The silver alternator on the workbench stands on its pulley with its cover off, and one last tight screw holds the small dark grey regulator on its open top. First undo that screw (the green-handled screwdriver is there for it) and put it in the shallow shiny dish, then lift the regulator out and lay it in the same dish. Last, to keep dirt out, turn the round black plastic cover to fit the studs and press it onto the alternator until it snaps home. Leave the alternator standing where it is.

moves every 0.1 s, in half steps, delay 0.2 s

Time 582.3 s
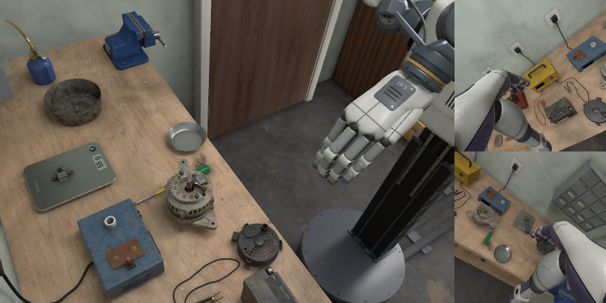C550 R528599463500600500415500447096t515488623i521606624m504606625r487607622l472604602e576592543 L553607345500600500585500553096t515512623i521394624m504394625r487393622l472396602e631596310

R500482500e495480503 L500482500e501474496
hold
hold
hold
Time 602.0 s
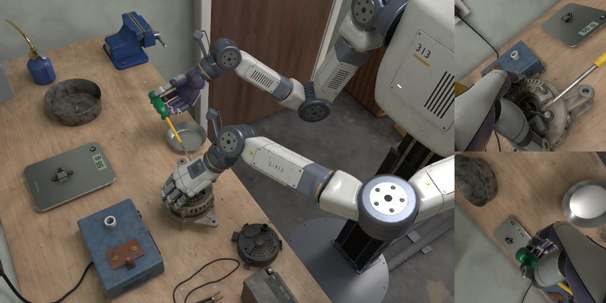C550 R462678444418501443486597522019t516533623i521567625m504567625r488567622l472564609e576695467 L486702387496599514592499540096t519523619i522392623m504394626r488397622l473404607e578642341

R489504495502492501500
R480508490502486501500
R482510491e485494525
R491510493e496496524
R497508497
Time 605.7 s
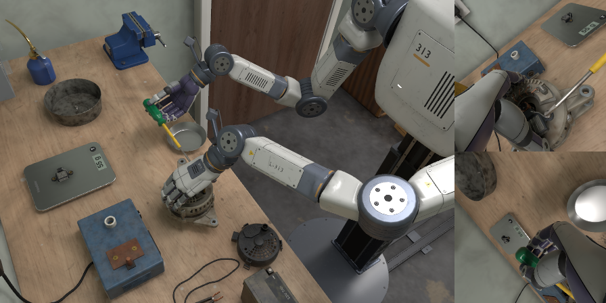C550 R458683442422501437484596522019t517533623i520568626m504567625r487565622l472564609e573694470 L486702387496599513592499540096t519523619i522392623m504394626r488397623l473404607e578642341

R498502499
Rt499523490
hold
hold
R496504499
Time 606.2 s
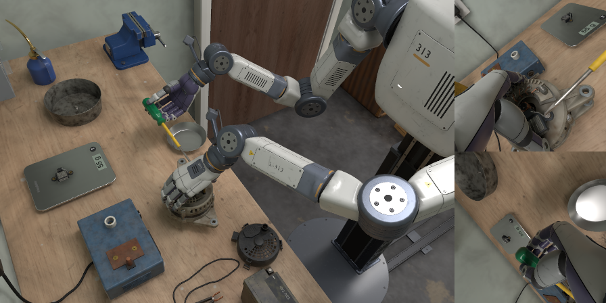C550 R458683442422502437484596522019t517533623i520568625m504567625r487565622l472564609e573694470 L486702387496599513592499540096t519523619i522392623m504394626r488397623l473404607e578642341

R494508498
R496510499
R498508499
R498506499
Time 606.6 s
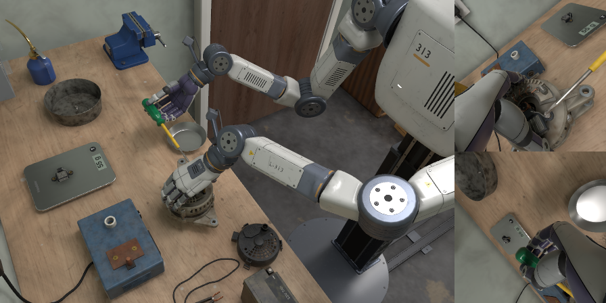C550 R457684442422502437484596522019t516533623i520568625m504567625r487565622l472564609e573694470 L486702387496599513592499540096t519523619i522392623m504394626r488397623l473404607e578642341

R498504499
R498506499
R498508499
R499508498
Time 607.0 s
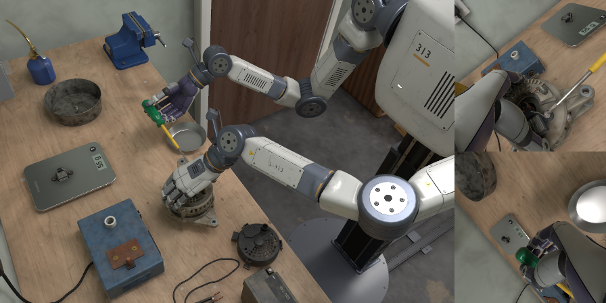C550 R457684442422501437484596522019t516533623i520568625m504567625r487565622l472564609e573694470 L486702387496599513592499540096t519523619i522392623m504394626r488397623l473404607e578642341

R501508498
hold
Rt498523490i501484495r501498500
hold
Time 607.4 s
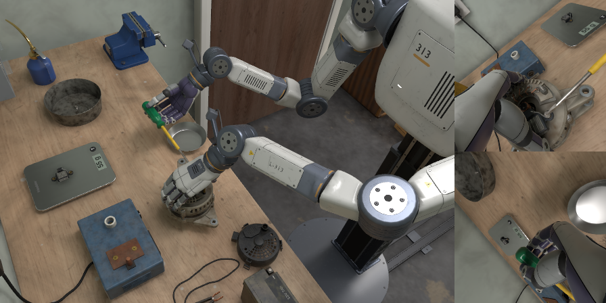C550 R457686442422502437484596522019t517533623i520568626m504567625r487565622l472564609e574694470 L486702387496599513592499540096t519523619i522392623m504394626r488397623l473404607e578642341

hold
R496500499
R496502499
R496502499
R496502499
R496502499 Lt492456506i497544504
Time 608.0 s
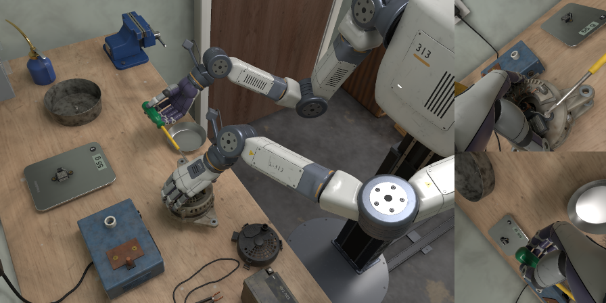C550 R457686442422501437484596522019t517533623i521568626m504567624r488565622l472564609e574694470 L486702387496599513592499540096t519523619i522392623m504394626r488397623l473404607e578642341

R496504499
hold
R498502499
hold
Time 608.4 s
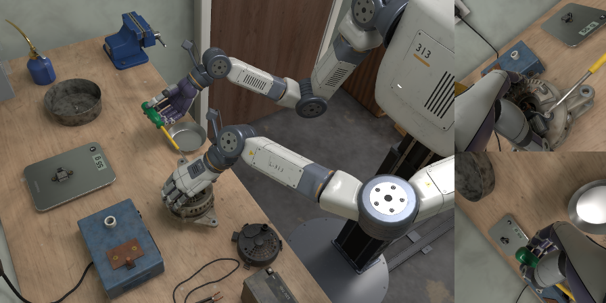C550 R457686442422501437484596522019t517533623i521568626m504566624r488565622l472564609e574694470 L486702387496599513592499540096t519523619i523392623m504394626r488397623l473404607e578642341

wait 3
R497502497
hold
hold
R499504498
hold
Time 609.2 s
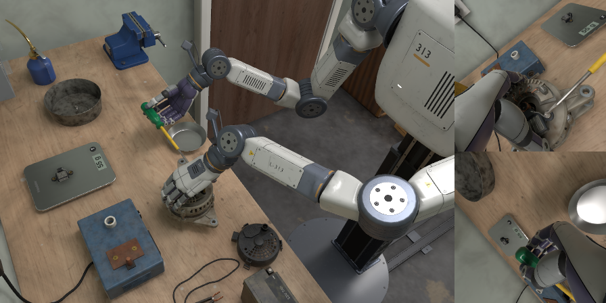C550 R456686441422502437484596522019t517533623i521568626m504566624r488565622l472564609e573694470 L486702387495599514592499540096t519523619i523392623m504394626r488397623l473404607e578642341

R499506498
hold
hold
hold
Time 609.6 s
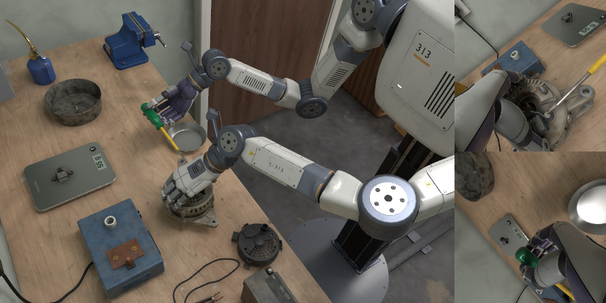C550 R456687441422502437484596522019t517533623i521568626m504566624r488565622l472564609e574694469 L486702387495599514592499540096t519523619i523392623m504394626r488397623l473404607e578642341

R501502498t496523490r500497499
hold
R495502495502498501500
R488502490502494501500
R481500486502490501500
R476500483500486500500e470490517
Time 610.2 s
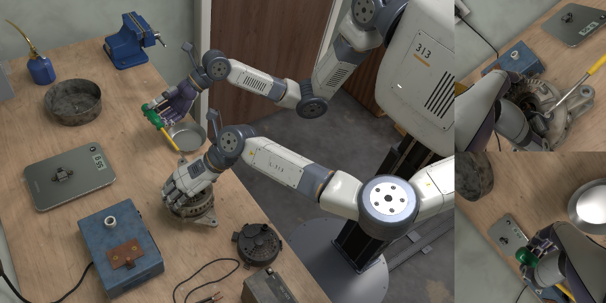C550 R456687441423502437484596522019t517533623i521568626m504566624r487565622l472564609e573694470 L486702387495599514592499540096t519523619i523392623m504394626r488397623l473404607e578642341

R474500480500486500500
R474502480502484501500
R477502479502484501500
R475500477502484501500r500499500
